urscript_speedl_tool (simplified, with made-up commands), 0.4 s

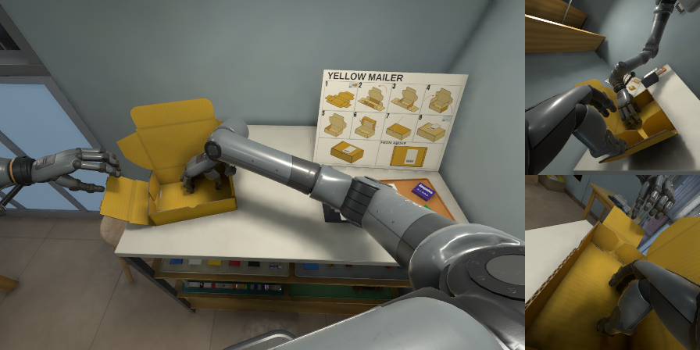R -184 574 435, -1 100 0, -100 -1 -5, 64, tips 16 5 123, 27 85 125, 6 85 124, -16 86 121. L -399 457 370, 55 80 23, -74 59 -31, 55, tips 17 -11 123, 27 -82 125, 6 -83 125, -16 -83 121. Base. Head -17 50. Camera 593, 0 76 64, 100 0 0

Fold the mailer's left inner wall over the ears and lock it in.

right: speedl(in_tool([0.000, 0.000, 0.000, 0.00, 0.00, 0.00]), a=5)
right: rq_move(95)
right: set_thumb([0.000, -0.003, 0.001])
right: set_index([0.000, 0.006, 0.000])
right: set_middle([0.000, 0.000, 0.000])
right: set_ring([0.000, 0.000, 0.000])
left: speedl(in_tool([-0.015, 0.105, -0.024, 0.03, -0.05, -0.08]), a=5)
left: rq_move(109)
left: set_thumb([0.000, 0.000, 0.000])
left: set_index([0.000, 0.000, 0.000])
left: set_middle([0.000, 0.000, 0.000])
left: set_ring([0.000, 0.000, 0.000])
set_base([0.000, 0.000, 0.000])
set_head([0.00, 0.00])
